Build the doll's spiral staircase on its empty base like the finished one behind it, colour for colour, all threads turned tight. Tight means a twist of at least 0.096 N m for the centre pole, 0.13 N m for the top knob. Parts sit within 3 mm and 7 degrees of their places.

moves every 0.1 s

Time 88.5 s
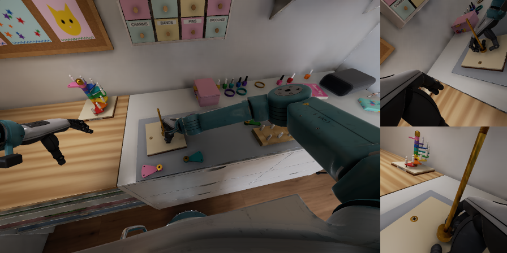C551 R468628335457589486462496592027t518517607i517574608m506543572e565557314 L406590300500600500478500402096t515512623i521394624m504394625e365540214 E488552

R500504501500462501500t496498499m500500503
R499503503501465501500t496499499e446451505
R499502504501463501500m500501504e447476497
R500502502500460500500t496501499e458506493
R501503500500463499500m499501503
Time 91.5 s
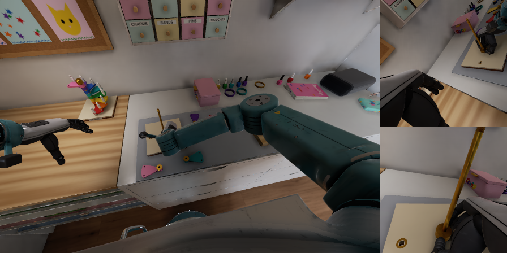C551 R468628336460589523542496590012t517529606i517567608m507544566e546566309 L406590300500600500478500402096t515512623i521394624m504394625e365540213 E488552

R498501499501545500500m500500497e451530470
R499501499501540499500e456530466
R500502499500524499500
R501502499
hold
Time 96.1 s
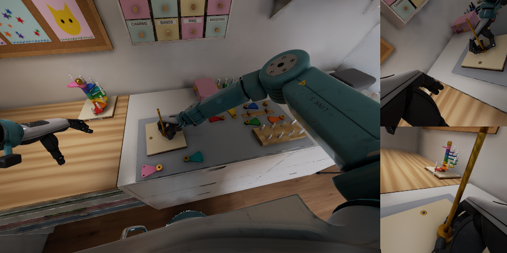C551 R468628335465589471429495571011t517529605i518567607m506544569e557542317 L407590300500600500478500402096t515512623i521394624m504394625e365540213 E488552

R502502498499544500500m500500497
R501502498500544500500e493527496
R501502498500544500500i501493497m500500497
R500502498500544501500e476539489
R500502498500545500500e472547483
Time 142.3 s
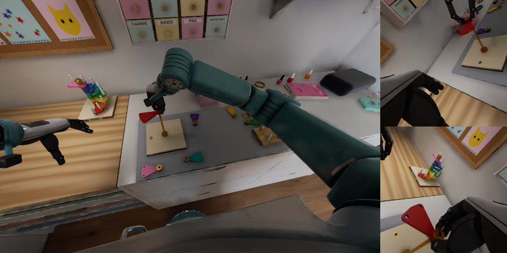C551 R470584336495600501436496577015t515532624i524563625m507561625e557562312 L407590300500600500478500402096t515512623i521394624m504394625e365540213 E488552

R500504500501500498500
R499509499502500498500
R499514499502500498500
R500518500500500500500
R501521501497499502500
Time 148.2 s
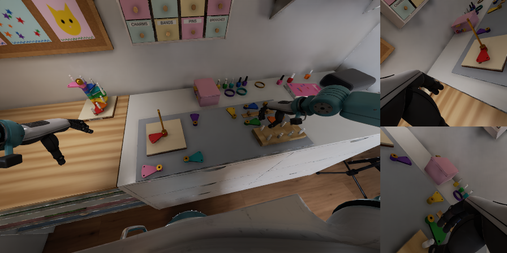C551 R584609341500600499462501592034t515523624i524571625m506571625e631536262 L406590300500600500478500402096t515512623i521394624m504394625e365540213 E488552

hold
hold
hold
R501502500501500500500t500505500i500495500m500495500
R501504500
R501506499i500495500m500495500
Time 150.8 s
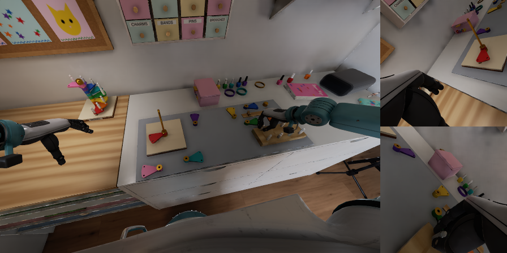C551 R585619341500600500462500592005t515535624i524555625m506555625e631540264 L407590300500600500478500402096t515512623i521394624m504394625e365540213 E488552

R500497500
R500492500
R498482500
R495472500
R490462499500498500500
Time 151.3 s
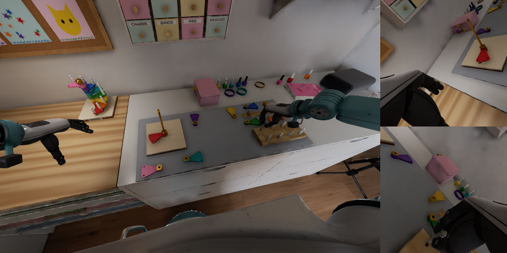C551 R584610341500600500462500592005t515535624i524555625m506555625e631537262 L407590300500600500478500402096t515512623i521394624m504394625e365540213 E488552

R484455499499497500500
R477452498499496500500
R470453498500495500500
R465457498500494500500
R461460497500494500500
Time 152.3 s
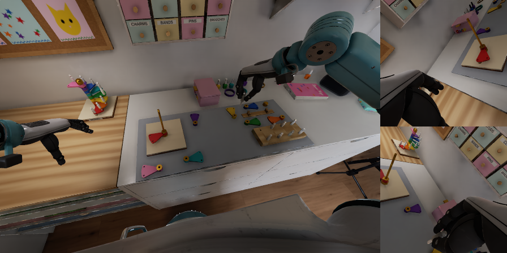C551 R543569338501600500443500582005t515535624i524555625m506555625e619549285 L407590300500600500478500402096t515512623i521394624m504394625e365541213 E488552

R446482496499492500500e460508544
R445486496500492500500
R445488496501492501500
R445492496500492501500
R444494496500492500500
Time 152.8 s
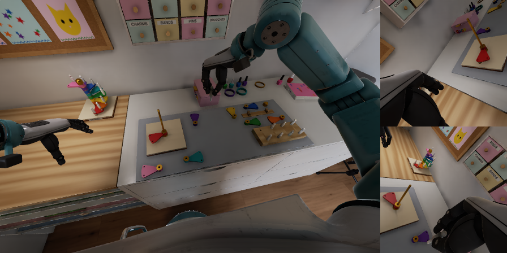C551 R514563336500600500431501572005t515535624i524555625m506555625e595551306 L407590300500600500478500402096t515512623i521394624m504394625e365540213 E488552

R444497497500492500500
R444500496500492501500
R444503496500493501500
R444506496501493500500
R445509496501493500500
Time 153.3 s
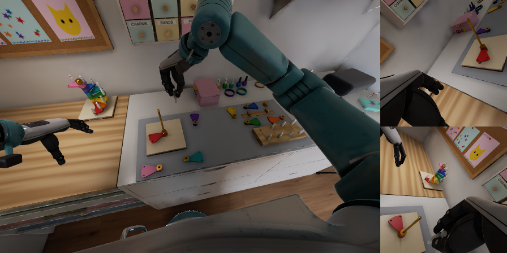C551 R487564334501600500423501563005t515535624i524555625m506555625e569550315 L407590300499600500478500402096t515512623i521394624m504394625e365540213 E488552

R446513496500494501500
R448519496500495501500
R450524497500495501500
R456531497501496501500
R465538498501497501500
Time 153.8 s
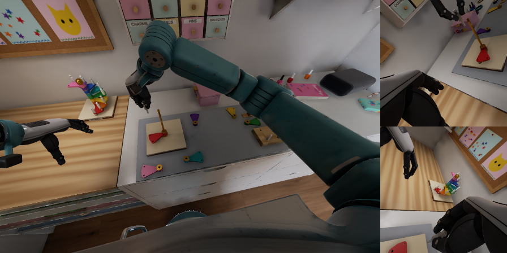C551 R460575331501600500417501555005t515535624i524555625m506555625e547554314 L407590300500600500478500402096t515512623i521394624m504394625e365540213 E488552

R477543499e488518493
R488545500
R496543500
R499538500
R501532500
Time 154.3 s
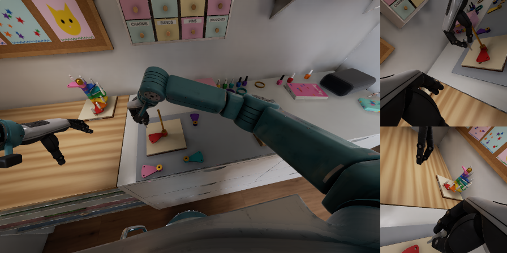C551 R453598331500600500416500554005t515535624i524555625m506555625e544564310 L407590300500600500478500402096t515512623i521394624m504394625e365540213 E488552

R501527500
R501523500
R500520500
R500514500
R500509500
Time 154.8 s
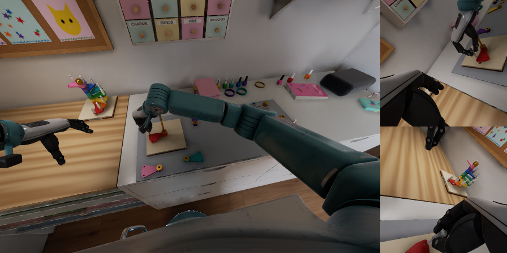C551 R453609331500600500416500554005t515535624i524555625m506555625e545570308 L407590300500600500478500402096t515512623i521394624m504394625e365540213 E488552

R500504500
hold
R500500500
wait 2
R501501500500500501500
R501501500501500502500
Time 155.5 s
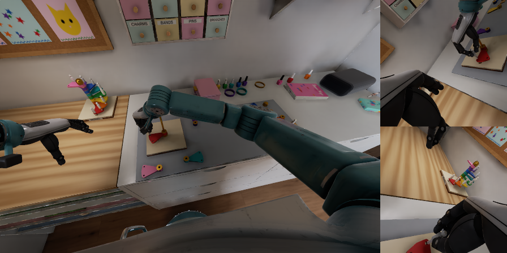C551 R453610331499600501416499554005t515535624i524555625m506555625e546571307 L407590300500600500478500402096t515512623i521394624m504394625e365540213 E488552

R501502500501500503500
R501503499501500503500
R500505499
R500506500
R500507500
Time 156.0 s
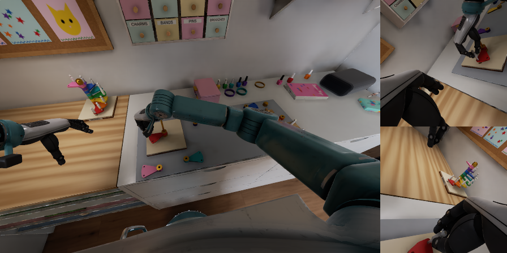C551 R453612331496600502416496554005t515535624i524555625m506555625e548573307 L407590300500600500478500402096t515512623i521394624m504394625e365540213 E488552

R500508499
R500508498
R500508498
R501507499
R501506500
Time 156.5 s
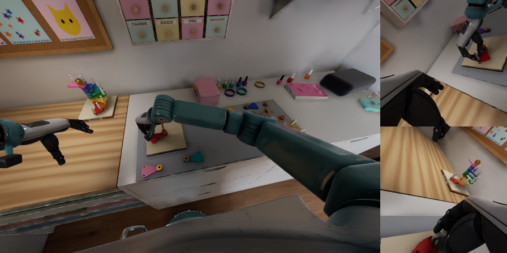C551 R454616330496600502416496554005t515535624i524555625m506555625e548575306 L407590300500600500478500402096t515512623i521394624m504394625e365540213 E488552

R500505500
R500503499
R500501499
hold
hold
Rt501501500
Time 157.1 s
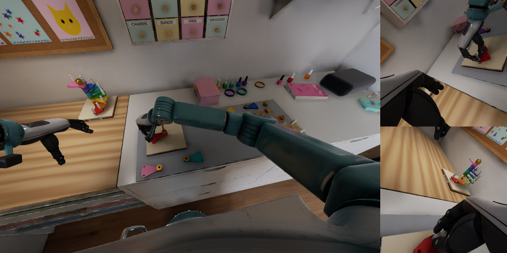C551 R454617330496600502416496554005t515535624i524555625m506555625e548575305 L407590300500600500478500402096t515512623i521394624m504394625e365540213 E488552

R500499500t500499500i500499500m500500501
Ri500501500m500501500
R500499500t500498500i500502500m500502500
R500497500t500498500i500503500m500503500
R500494500t500497500i500504500m500504500
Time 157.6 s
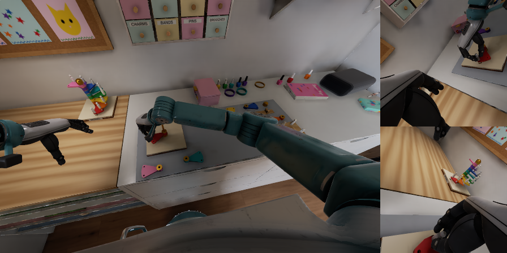C551 R454616330496600502416496554009t516533624i524557625m506556625e548575305 L407590300500600500478500402096t515512623i521394624m504394625e365540213 E488552

R500488500t500492500i500510500m500511500
R500481500t500491500i500512500m500512500e500489507
R500470501t500494500e500483509
R500460500
R502452500500501500500
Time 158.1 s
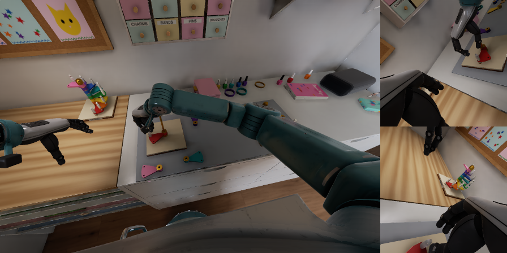C551 R454606330496600502416496554030t515524624i524569625m506569625e548569309 L407590300500600500478500402096t515512623i521394624m504394625e365540213 E488552

R505449501i499500500
R514451503500503500500
R525456505500505499500
R537465508500506499500
R545473510500507500500
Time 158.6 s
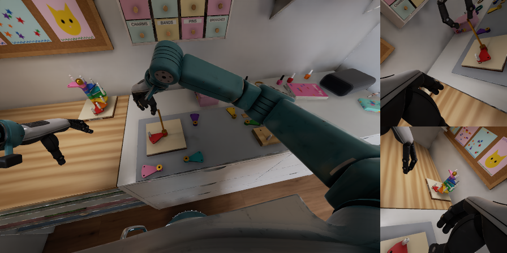C551 R464579332497600503420496560030t515524624i523570625m506569625e554558313 L407590300500600500478500402096t515512623i521394624m504394625e365540213 E488552

R551480510499508500500e541491503
R553484510499508499500e543491500
R554487511499509499500
R554490511499509499500
R555493511500510499500
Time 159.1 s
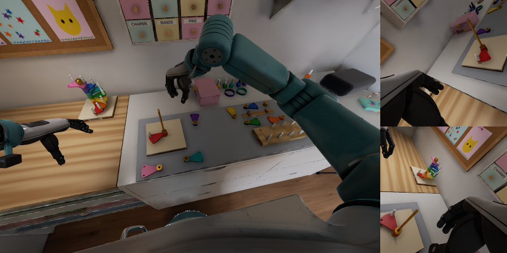C551 R492571338497600502430496572030t515524624i523570625m506569625e576555312 L407590300500600500478500402096t515512623i521394624m504394625e365540213 E488552

R555495512500511499500
R555497512499511499500
R555499511499511499500
R555500511499511500500
R555501511500512500500
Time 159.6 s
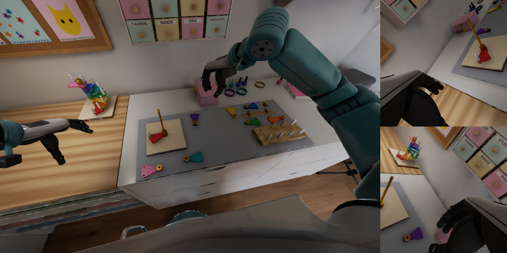C551 R522569344498600502446497584030t515524624i523570625m506569625e599554303 L407590300500600500478500402096t515512623i521394624m504394625e365540213 E488552

R555503511500512499500e538492473
R555504512499512499500
R555506512499512499500
R555508511500512499500
R555509511500512499500
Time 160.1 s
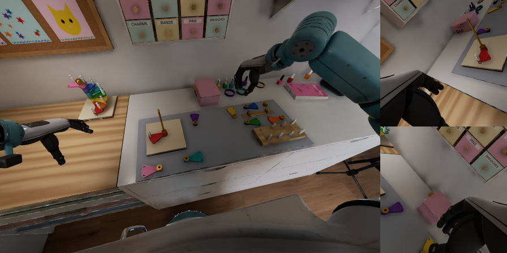C551 R551572350499600502466498594030t515524624i523570625m506569625e617550288 L407590300500600500478500402096t515512623i521394624m504394625e365540213 E488552

R555511511499511500500
R554513511499511500500
R553515511500511499500
R552516511500511499500
R552519511500511500500
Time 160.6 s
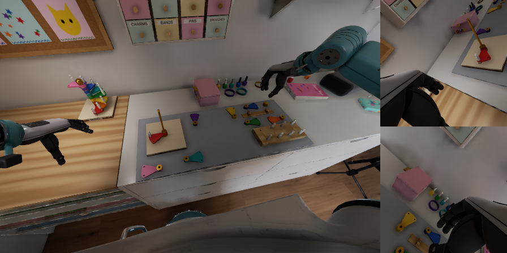C551 R580579356500600501486499599030t515524624i523570625m506569625e626544274 L407590300500600500478500402096t515512623i521394624m504394625e365540213 E488552

R551522510500510500500
R550525510500510500500
R548528510500509499500
R546531509500509499500
R542535508500508500500
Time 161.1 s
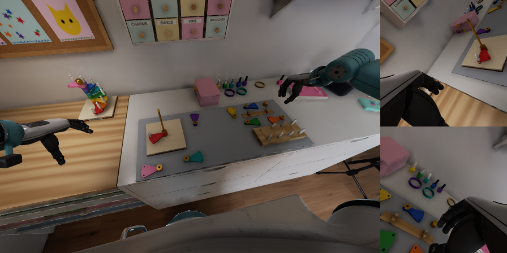C551 R607593362500600500504500600030t515524624i523570625m506569625e629542268 L407590300500600500478500402096t515512623i521394624m504394625e365540213 E488552

R537537507500507500500
R530537506500506499500
R524535505500504499500
R517531504500503500500
R512527503
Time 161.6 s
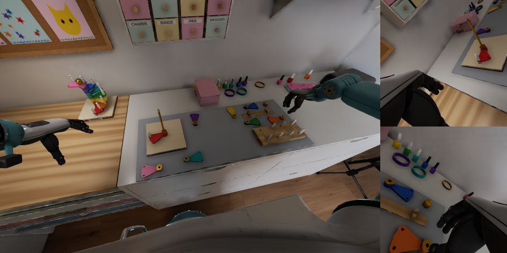C551 R621610364500600500513500599030t515524624i523570625m506569625e627548270 L407590300500600500478500402096t515512623i521394624m504394625e365540213 E488552

R506522501
R503517500
R501510500
R500504500
R500501500
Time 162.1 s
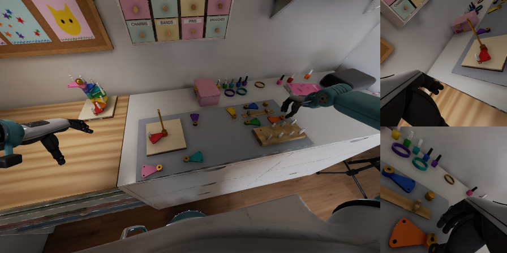C551 R624620365500600500514500599030t515524624i523570625m506569625e626551272 L407590300500600500478500402096t515512623i521394624m504394625e365540213 E488552

hold
hold
hold
R500504501e499498502
R500508501
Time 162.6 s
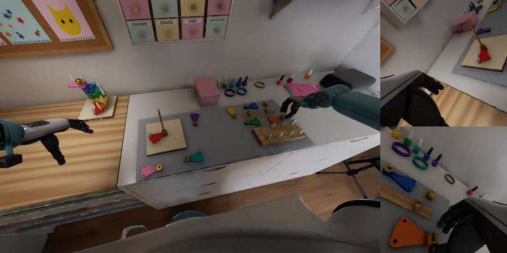C551 R624621365500600500514500599030t515524624i523570625m506569625e626551272 L407591300500600500478500402096t515512623i521394624m504394625e365541214 E488552

R500512501
R499515500
R500512500
R500508500
hold
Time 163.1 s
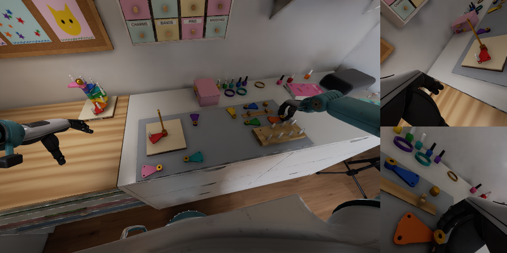C551 R623627365500600500514500599030t515524624i523570625m506569625e625554273 L407591300500600500478500402096t515512623i521394624m504394625e365540213 E488552

R500501500
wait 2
Rt500505500i500495500m500495500
hold
Ri500495500m500495500
Rt500504500i500495500m500495500
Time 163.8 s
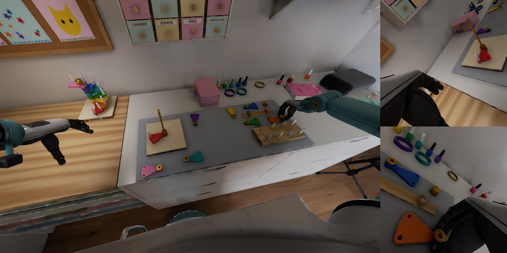C551 R624627365500600500514500599021t516528624i523565625m506565626e625554273 L407591300500600500478500402096t515512623i521394624m504394625e365540213 E488552

Rt500504500i500495500m500495500
Rt500501500i500495500m500494500
Rt500502499i500499499m500499499
Rt500507498i500498499m500498498
Rt501511497i499498499m500498498
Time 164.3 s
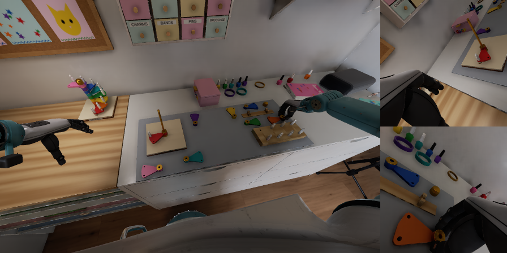C551 R624627365500600500514500599017t516529624i524562625m506561625e625554273 L406591300500600500478500402096t515512623i521394624m504394625e365540213 E488552

Rt500509498i499497499
Ri499495499m500496499
hold
hold
R499496500t501508498
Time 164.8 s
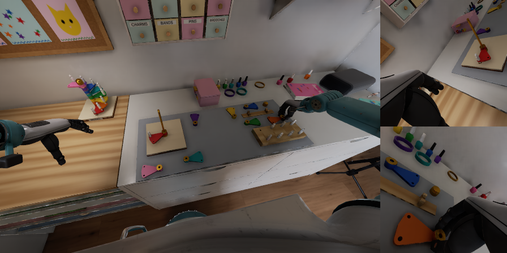C551 R624627365500600500514500599016t515531624i524562626m506561625e625554273 L407591300500600500478500402096t515512623i521394624m504394625e365540213 E488552

R498489499
R492476499500499500500
R484465497500497500500
R475458496500496500500
R467456495500494500500
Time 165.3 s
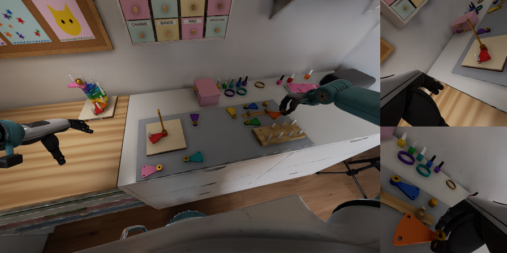C551 R617613364500600500510500599016t515531624i524562626m506561625e627548271 L406591300500600500478500402096t515512623i521394624m504394625e365540213 E488552

R460459493500493500500
R455463493500492500500
R452467492499491500500
R450470492499491501500
R448474492500490501500
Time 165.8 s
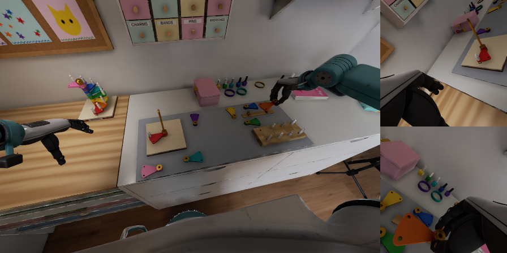C551 R593594360501600500496500600016t516531624i524562626m506561625e628544271 L407591300500600500478500402096t515512623i521394624m504394625e365540213 E488552

R447476492500490500500
R446479491499489500500
R445481491499489501500
R444483491500489501500
R444484491500489500500e480509528
